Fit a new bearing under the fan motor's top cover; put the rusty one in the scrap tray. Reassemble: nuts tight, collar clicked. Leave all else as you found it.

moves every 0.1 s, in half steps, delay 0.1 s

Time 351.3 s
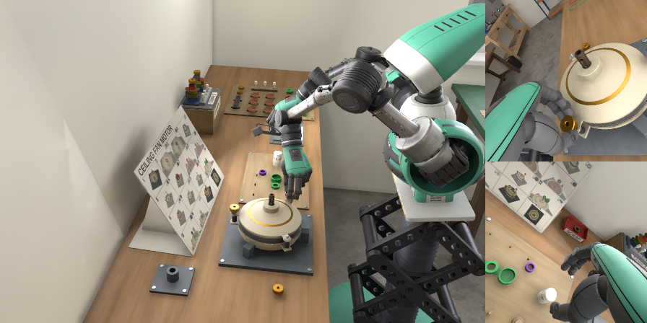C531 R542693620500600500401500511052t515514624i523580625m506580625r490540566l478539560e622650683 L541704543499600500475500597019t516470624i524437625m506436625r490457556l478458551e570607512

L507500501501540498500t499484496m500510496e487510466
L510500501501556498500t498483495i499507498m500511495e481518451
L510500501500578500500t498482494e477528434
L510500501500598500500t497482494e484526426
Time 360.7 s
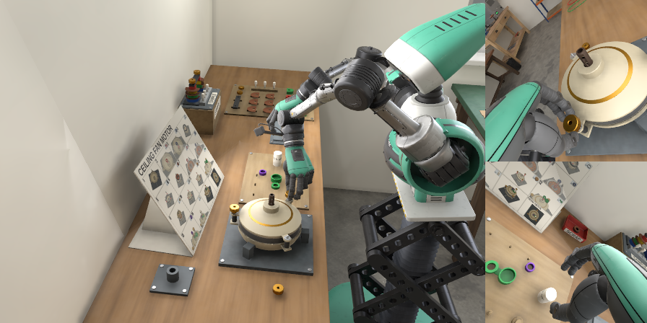C531 R542693620500600500401500511052t515514624i523580625m506580625r490540566l478539560e622650683 L542704543499600500477500597021t515473625i524435627m506437626r490460566l479461559e571606512

L503502500501592498500t500497500i500505499m500501500e470532420
L500500500500612500500t501490498i499508498m500503498r500500499l500500499e482522419
L499498502502616501500t501483496i498512497m500505497r500500497l500500497
L499500502500616500500t502481494i498514496m499508496
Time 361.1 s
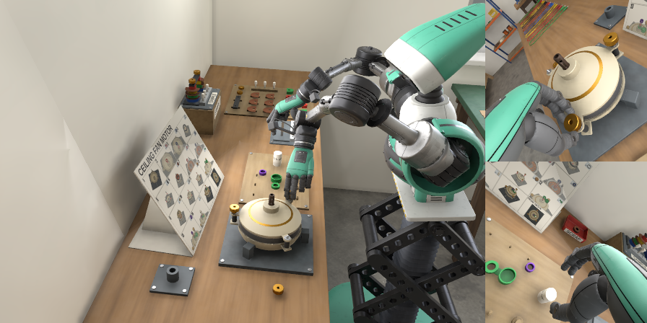C531 R542693620500600500401500511052t515514624i523580625m506580625r490540566l478539560e622650683 L542705543500600500534500594019t515472625i524435626m506439625r490460565l479461559e567610499

L500500503498616499500r500500497l501500497e527482424
L500500503500616497500m500508496r500500497l501499498
L503500505501618498500l501499498e520552361
L505498507501618498500t505484495m500509496r500500497l500500498e520606334
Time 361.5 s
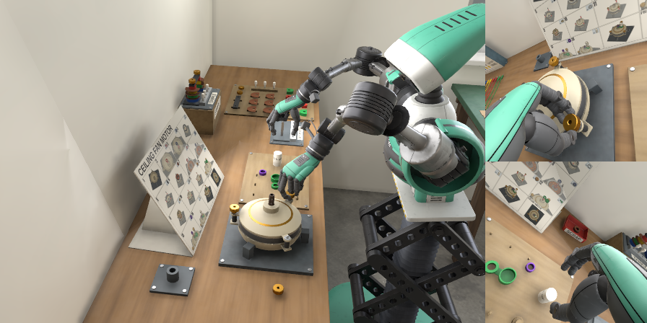C531 R542693620500600500401500511052t515514624i523580625m506580625r490540566l478539560e622650683 L542705542501600500594500535017t513470624i524435626m506439625r490460562l479460556e572608482

L505500504501614498500e540596356
L505500504501604498500t507484495i497514495r500499497l500500498
L508500506500592497500
L509502505500584497500
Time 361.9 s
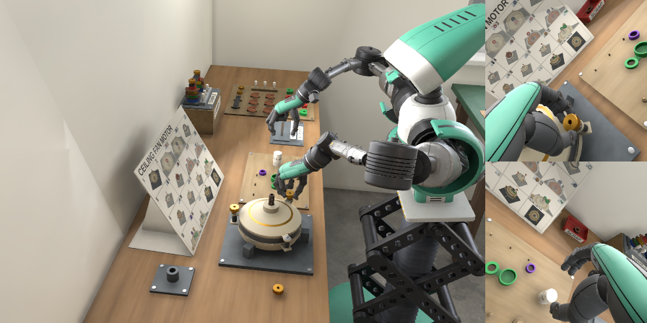C531 R542693620500600500401500511052t515514624i523580625m506580625r490540566l478539560e622650683 L541705542500600500589500455017t513470624i524435626m506439625r490460559l479460553e579625453

L507500504501576496500t507483495r500499499l500499499
L509500505503572497500e503528487
L509500505501570498500e494558482
L509500505501574498500t507482494i499513496m500507497r499499499l500499499e483576489
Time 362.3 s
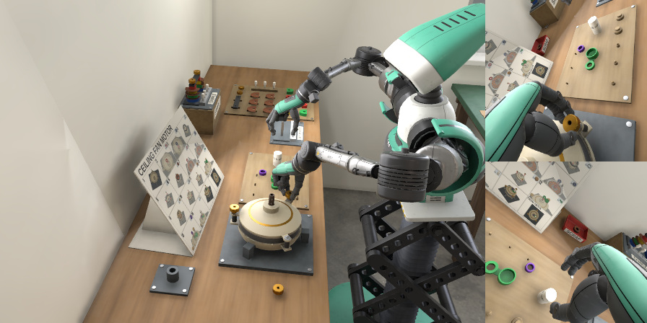C531 R542694620500600500401500511052t515514624i523580625m506580625r490540566l478539560e622650683 L540705542500600499550499414017t513471624i523436626m506440625r490458557l478459552e583628448

L510500506501580496500e476572503
L509498505501586496500e466566519
L510500503501598496500e452546541
L510500503500610494500
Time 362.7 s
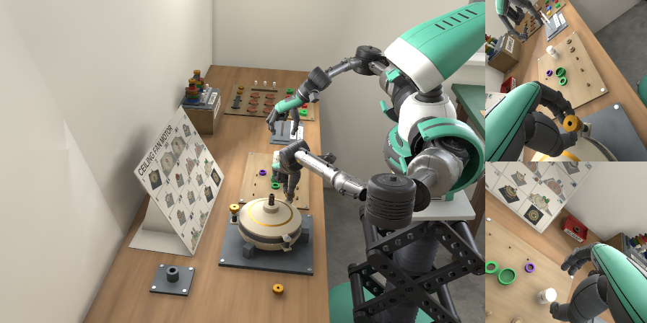C531 R542693620500600500401500511052t515514624i523580625m506580625r490540566l478539560e622649683 L540705543499600499495499400017t514471624i524437626m506441625r490458556l478458551e578643449

L510498503498616496500
L509498502500618497500e438510589
L509498502498618496500e444502594
L507498501498618496500e453490596
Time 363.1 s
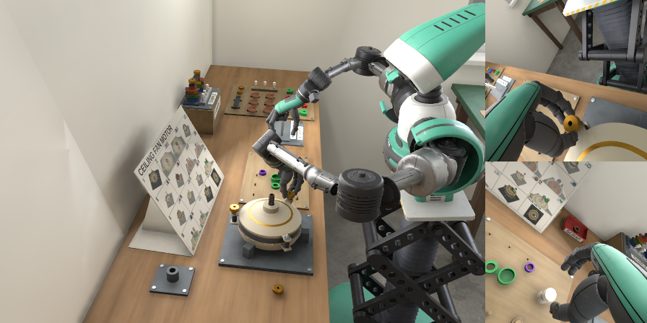C531 R542693621500600500401500511052t515514624i523580625m506580625r490540566l478539560e622650683 L540705543499600500423499436017t514472624i524437626m506441624r490458556l478458551e566648463

L506498500497618497500
L504498501498618499500t505480494m500504499e474486580
L504498501498616499500e484456575
L503498500498614499500t504483495i498512497m500502499e492440569
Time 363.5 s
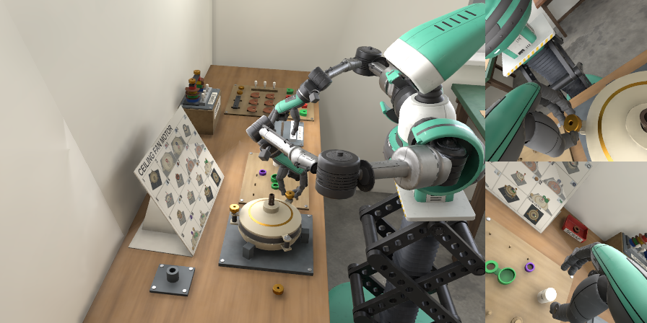C531 R542693621500600500401500511052t515514624i523580625m506580625r490540566l478539560e622650683 L541705544499600500402499519017t516472624i524436626m506442624r490458556l478458551e558646482

L501498498497614500500t503485496i498511497e501438555
L500498497497608500500t502486496e503452539
L498498499498568499500t502484496i497514496m500504499
L497498500500524500500t502483495i497515495m500505498
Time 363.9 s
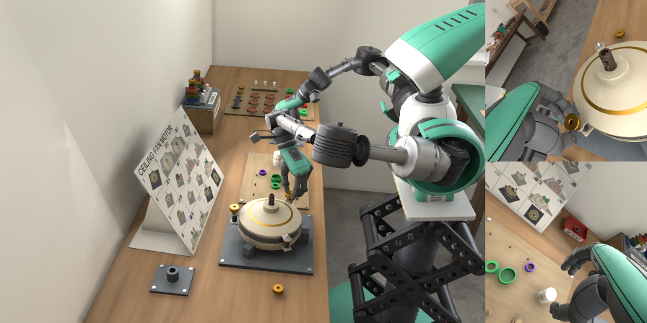C531 R542693620500600500401500511052t515514624i523580625m506580625r490540566l478539560e622650683 L542705543499600500448499586018t517471624i524435626m506441625r490458556l478458551e557634493

L497498500500504500500t502482494
hold
hold
L500500500500500500500
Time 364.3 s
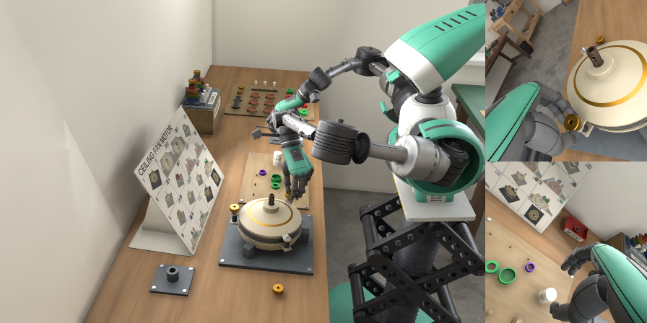C531 R542693620500600500401500511052t515514624i523580625m506580625r490540566l478539560e622650683 L542705543500600500459500591017t516470624i523435626m506441625r490458556l478458551e557633494

hold
hold
hold
L500500500500500500500
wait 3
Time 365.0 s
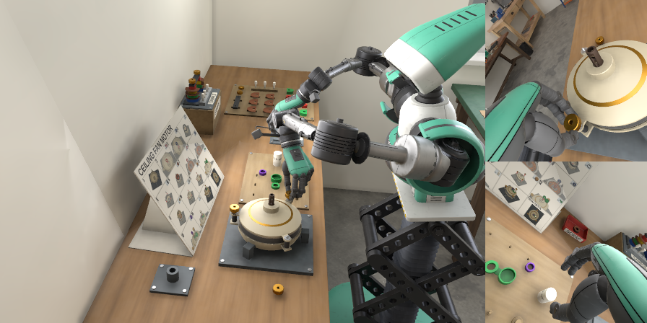C531 R542693620500600500401500511052t515514624i523580625m506580625r490540566l478539560e622650683 L542705543500600499460501591017t516471624i523435626m506441625r490458556l478458551e557634494

L500500500500498500500t502483495
L499498502502488501500t501492498i499507498m500502499
L497498503502476501500t501500500i500499500m500499500
L497498503503462500500t501501500
L497498500502446501500t501502500i500499500m500499500e499506492
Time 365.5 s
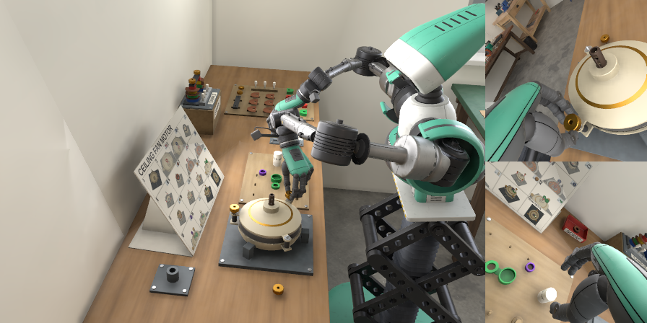C531 R542693620500600500401500511052t515514624i523580625m506580625r490540566l478539560e622650683 L542705543499600499451500587019t515471624i524434626m506440625r490458556l478458551e557634493

L498500499502422501500t500503500i500499500m500499500
L498500499502402501500t500504500i500497500m500498500e503512466
L500500497500392500500t500507500i500494499m500491499r500502503l500500502
L501500496500388500500t500505500i500496499m500491500r500502506l501502505e513506438
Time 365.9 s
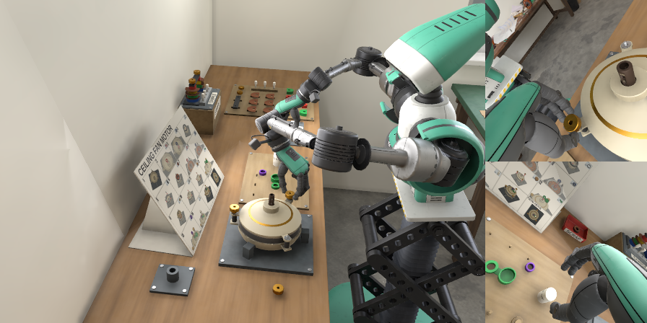C531 R542693621500600500401500511052t515514624i523580625m506580625r490540566l478539560e622650683 L542705543499600500413499549025t515474624i524432626m506437625r490458556l478458551e557637489

L503500497503388500500t500502500m500494500r500502506l501503505
L501498498502388501500r500500503l501502505e530500415
L501500498502388501500r500500502l500500503
L504500498502390501500i500501500r500500502l500500502e548488412
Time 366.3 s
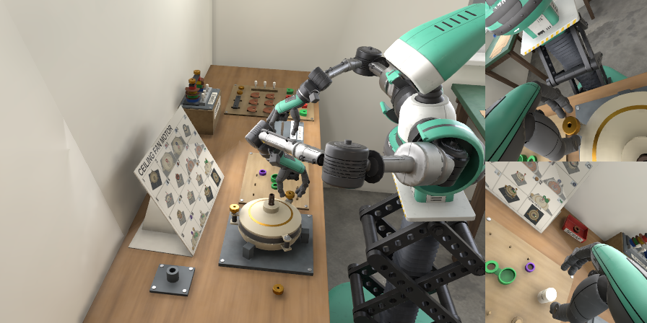C531 R542693620500600500401500511052t515514624i523580625m506580625r490540566l478539560e622650683 L541705543500600499405499468035t515479624i524428625m506429625r490460562l479461557e562638474

L504498498502390501500l500500502
Re500500500 L503498500502390501500r500500502e560482422
L503500500502392501500r500500502
L503500500500396503500e554464454
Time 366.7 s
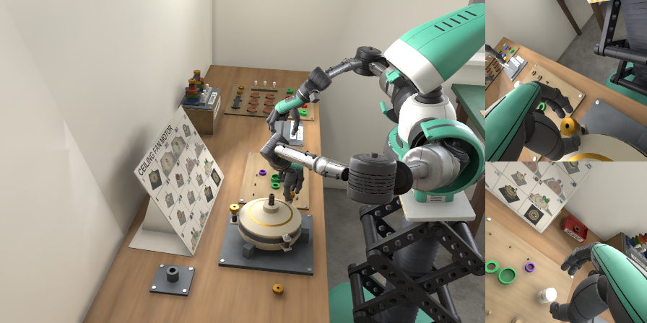C531 R542693620500600500401500511052t515514624i523580625m506580625r490540566l478539560e622650683 L542705543501600498459499409034t515478624i524429625m506429625r490460564l478461559e572635457

L503500500500414503500
L503498500503432503500e531450494
L502500501502440501500
L502500501499442502500e513442522
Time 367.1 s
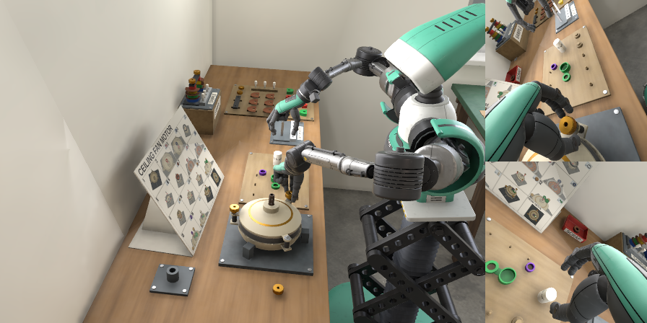C531 R542693620500600500401500511052t515514624i523580625m506580625r490540566l478539560e622650683 L542705543501600500523500403034t515478624i524429625m506429625r490460566l478461560e582626451

L503498500500442500500e510466513
L503498500500442500500e501500498
L500498500500442500500e491528492
L496498502500440503500e481540495
